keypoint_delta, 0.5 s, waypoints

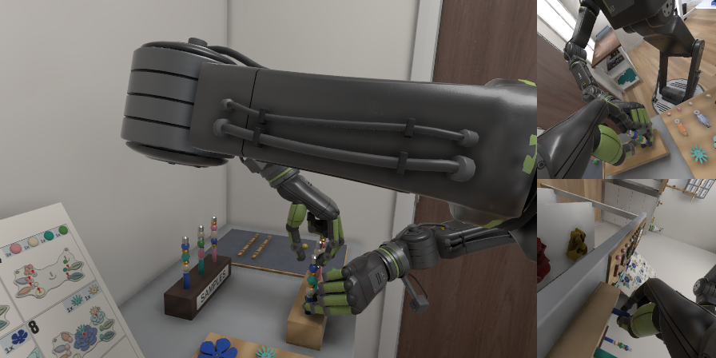R 86 333 525, -89 37 27, -29 -1 -96, 0, tips 16 37 125, 17 57 126, 7 45 63, -10 43 56, -22 42 51. L 82 246 528, -1 100 -2, -98 -1 18, 21, tips 15 -29 124, 24 -65 125, 6 -65 125, -10 -41 62, -22 -40 57. Base. Camera 404, 1 21 98, 100 -3 0

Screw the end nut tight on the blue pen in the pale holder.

R501501500499500499499500499t503516495i501486495m500499501r500499500l501500501 L499500497511500462494500541t500500500i500501500m500500500r500500502l500500501 B500500500
